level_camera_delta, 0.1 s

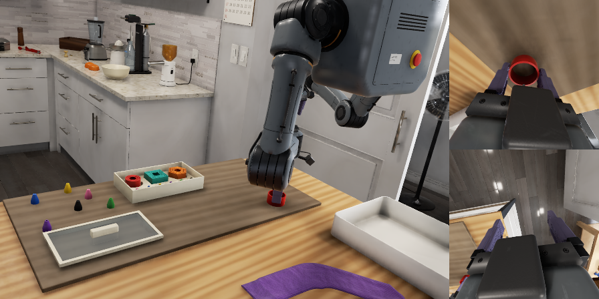R 349 424 1754, -9 98 19, 79 -5 61, 94. L 236 567 1185, 0 100 -1, 15 1 99, 60. Base. Camera 608, 4 34 94, 99 -11 0

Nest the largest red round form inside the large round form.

L500499500500500500495 B500500500
